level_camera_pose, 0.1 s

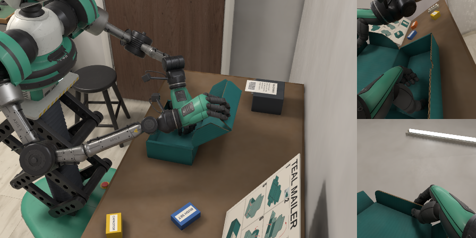R 120 668 877, 87 41 28, 46 -88 -12, 0, tips 15 40 124, 20 56 127, 4 54 125, -14 52 122, -28 52 109. L -15 843 1007, 1 100 0, -28 1 96, 50, tips 15 -14 124, 22 -79 125, 4 -79 125, -13 -80 122, -27 -82 109. Base. Camera 861, -1 63 78, 100 2 0
R530667469587541528546412488000t500500500i500500500m500500500r500500500l500500500 L496711502501600500472501596050t500500500i500500500m500500500r500500500l500500500 B500500500

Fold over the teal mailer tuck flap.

R529670469584546529551415487003t501498500i500502500m500501500r500501499l500501500 L496714502500600500472500596046t501496500m500501501l499500500
